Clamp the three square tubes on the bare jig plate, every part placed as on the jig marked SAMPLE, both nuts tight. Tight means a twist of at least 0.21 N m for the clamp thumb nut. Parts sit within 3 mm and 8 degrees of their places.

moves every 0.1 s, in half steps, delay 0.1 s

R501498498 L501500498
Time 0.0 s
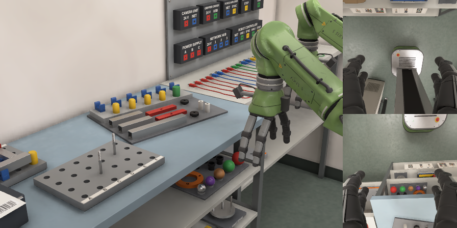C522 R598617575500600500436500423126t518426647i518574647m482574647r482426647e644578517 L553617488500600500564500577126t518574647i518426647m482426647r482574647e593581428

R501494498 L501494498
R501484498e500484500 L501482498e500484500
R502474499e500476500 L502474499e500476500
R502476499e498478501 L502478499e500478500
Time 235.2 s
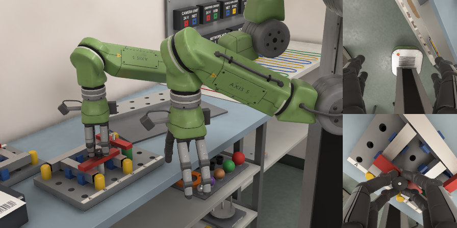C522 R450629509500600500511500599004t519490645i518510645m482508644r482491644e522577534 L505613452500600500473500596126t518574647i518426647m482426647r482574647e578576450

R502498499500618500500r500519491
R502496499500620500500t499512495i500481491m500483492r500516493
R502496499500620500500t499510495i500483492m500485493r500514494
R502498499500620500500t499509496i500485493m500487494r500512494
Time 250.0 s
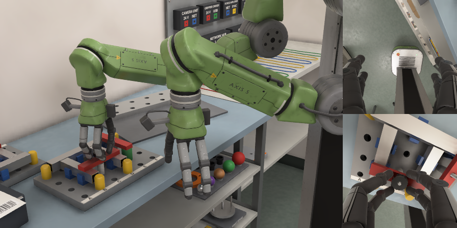C522 R450629509501600501505499600023t519480647i518520646m482519646r482481646e522577534 L505613452500600500473500596126t518574647i518426647m482426647r482574647e578576450

R502498501500382500500
R502498499500408500500
R502498499498456501500
hold
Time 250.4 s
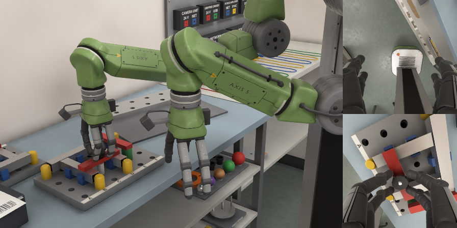C522 R450629509500600501444500583023t519480647i518520646m482519646r482481646e522575534 L505613452500600500473500596126t518574647i518426647m482426647r482574647e578576450

R502500501500500500500
hold
Rt500506499i500496500m500496500r500505500
hold
Rt500506500r500505500
Ri500496500m500496500r500504500
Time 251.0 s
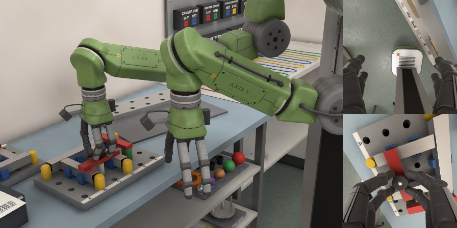C522 R450629509500600501444500583015t519485646i518517646m482516646r482484647e522575534 L505613452500600500473500596126t518574647i518426647m482426647r482574647e578576450

Rt500502499i500496499m500496499r500505498
Rt499511495i500483494m500484494r500517493
Ri500483493m500484493
Ri500486494m500488495r500512495
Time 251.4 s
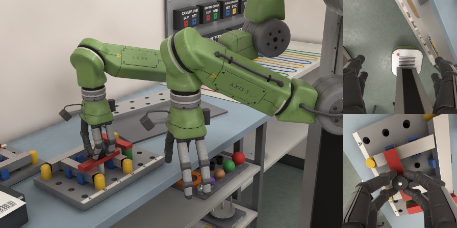C522 R450629509500600501444500583007t519489645i518513646m482511645r482491645e522575534 L505613452500600500473500596126t518574647i518426647m482426647r482574647e578576450

R502496499501526502500t500509496i500487494m500488495
R502496499501572502500t500510496i500486494m500487495r500512495
R502498499500606500500t500509497i500487495m500489496r500510496
R502498501500620500500t499508497i500488495
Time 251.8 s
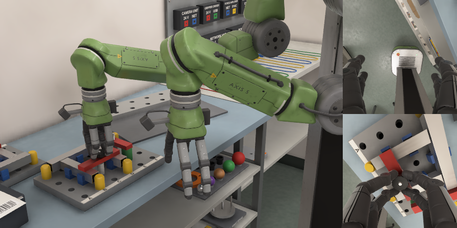C522 R450629509500600501476499597006t519490645i518512645m482510645r482492645e522577534 L505613452500600500473500596126t518574647i518426647m482426647r482574647e578576450

R502498501500620500500
R502498501500620500500t499506497i500490496m500493497r500507497
R502498501500620500500t499504498i500493497m500496498r500504498
R502498501500620500500t499502499i500496499m500498499r500502500
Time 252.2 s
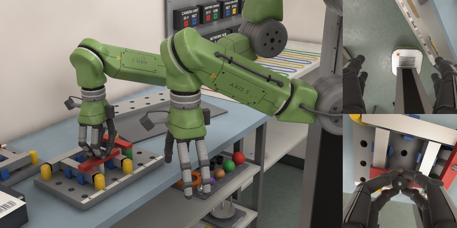C522 R450629509501600500560500580006t519489646i518512645m482510645r482491645e521581534 L505613452500600500473500596126t518574647i518426647m482426647r482574647e578576450

R502498501502620499500i500497499m500499499r500501500
R502498501502620499500t500504499i500496499m500497499r500503499
R502498499500618500500t500505498i500495498r500505498
R502498501500620500500
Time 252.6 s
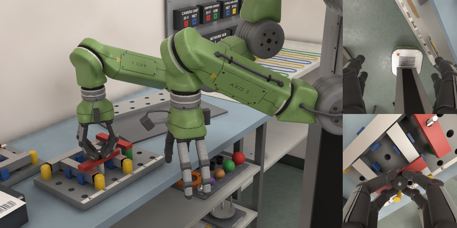C522 R450629509500600500600500503008t519488646i518512646m482511645r482490646e521584534 L505613452500600500473500596126t518574647i518426647m482426647r482574647e578576450

R502498501500620500500t500504498i500496498r500503499
R502498501500620500500t500503499m500498499
R504498501500618500500r500502500
R504498501499618498500m500497499r500503499
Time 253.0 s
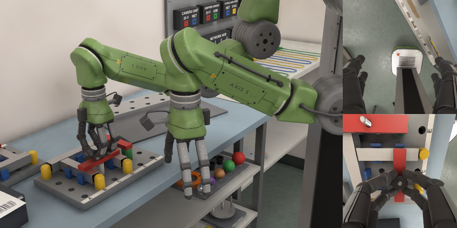C522 R449629509500600499565500424008t519489646i518512646m482511645r482490645e520588534 L505613452500600500473500596126t518574647i518426647m482426647r482574647e578576450

R504500501499620498500t499504499
R504500501500620500500
R504498501500620500500t499503499i500496499
R504498499500618500500t500502499i500497499m500498499r500501500
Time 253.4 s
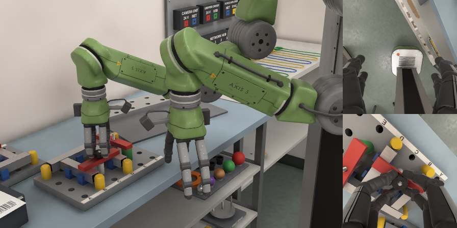C522 R450629509499600499483499402008t519489646i518513646m482511646r482490645e520591533 L505613452500600500473500596126t518574647i518426647m482426647r482574647e578576450

R504500499500620500500t500501500i500498500m500499500r500500501
R504500499500620500500i500499500r500499501e496504499
R502498499499620498500m500499500
R502500499499620498500t500501500m500500499r500499500e496500499
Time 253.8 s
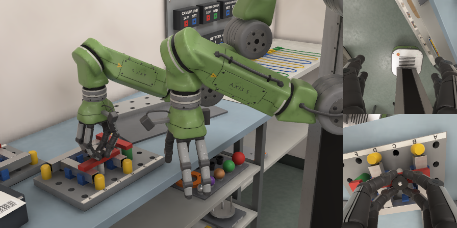C522 R450629509499600500413499451009t519489647i518513646m482512646r482490646e519592533 L505613452500600500473500596126t518574647i518426647m482426647r482574647e578575450

R502500499500618500500
R504500499501620502500t500500499i500499499m500501500r500499500
R502498499501594502500
R502498499500546500500
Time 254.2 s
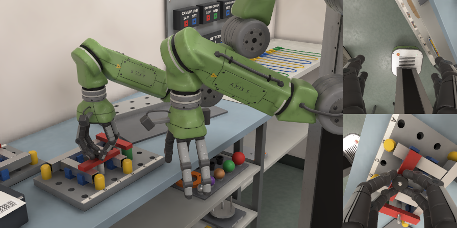C522 R450629509499600501407499536009t519488646i518514646m482512646r482490646e518594533 L505613452500600500473500596126t518574647i518426647m482426647r482574647e578576450

Rt500502499i500498499m500498499r500500501
Rt500505499i500494498m500493498r500504499
Rt499506498i500491497m500491497r500507497
Rt500502499i500496499m500496499r500503499
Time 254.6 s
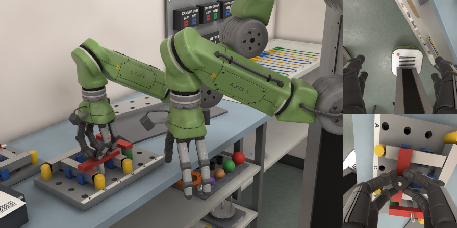C522 R450629509500600501411499546008t519489646i518513646m482512645r482490646e518594533 L505613452500600500473500596126t518574647i518426647m482426647r482574647e578575450

Rt500499500i500501500m500501500r500499500
Rt500497500i500502500m500503500r500498500
Rt500497500i500503500m500503500r500497500
Rt500497500i500503500m500504500r500497500
Rt500497500i500504500m500504500r500496500
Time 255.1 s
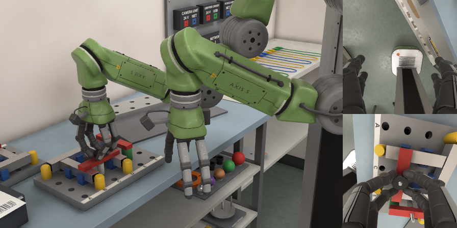C522 R450629509500600501411499545012t519487646i518515646m482514646r482488646e518594533 L505613452500600500473500596126t518574647i518426647m482426647r482574647e578575450

Rt500496500i500504500m500504500r500495500
Rt500497500i500502500m500502500r500495500
Ri500499500r500497500
Rt500499500i500500501r500497500
